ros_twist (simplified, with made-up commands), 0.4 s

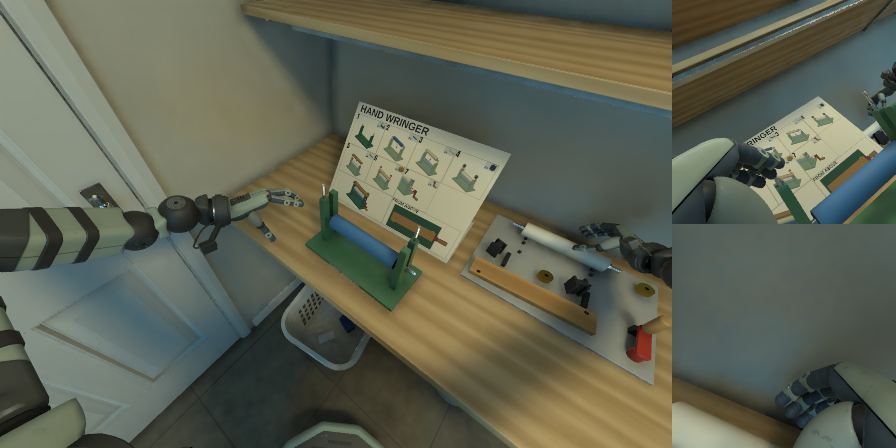R 614 -572 78, 49 47 -73, 80 -57 17, 50, tips 12 8 105, 17 71 105, 3 71 105, -11 71 102. L 522 152 175, 11 -66 -74, -56 57 -60, 81, tips 13 10 103, 18 -89 104, 3 -89 105, -11 -90 102. Base. Camera 133 6 605, 67 6 -74, 9 -100 0

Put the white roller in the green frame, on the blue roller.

right_twist: {linear: {x: 0.032, y: 0.025, z: -0.090}, angular: {x: 0.00, y: 0.00, z: 0.00}}
right_gripper: {position: 0.048}
right_thumb: {thumb_x: 0.001, thumb_y: 0.003, thumb_z: 0.000}
right_index: {index_x: 0.000, index_y: -0.004, index_z: 0.000}
right_middle: {middle_x: 0.000, middle_y: -0.003, middle_z: 0.000}
right_ring: {ring_x: 0.000, ring_y: 0.000, ring_z: 0.000}
left_twist: {linear: {x: 0.000, y: 0.000, z: 0.000}, angular: {x: 0.00, y: 0.00, z: 0.00}}
left_gripper: {position: 0.081}
left_thumb: {thumb_x: 0.000, thumb_y: 0.000, thumb_z: 0.000}
left_index: {index_x: 0.000, index_y: 0.000, index_z: 0.000}
left_middle: {middle_x: 0.000, middle_y: 0.000, middle_z: 0.000}
left_ring: {ring_x: 0.000, ring_y: 0.000, ring_z: 0.000}
cmd_vel: {linear: {x: 0.000, y: 0.000}, angular: {z: 0.000}}
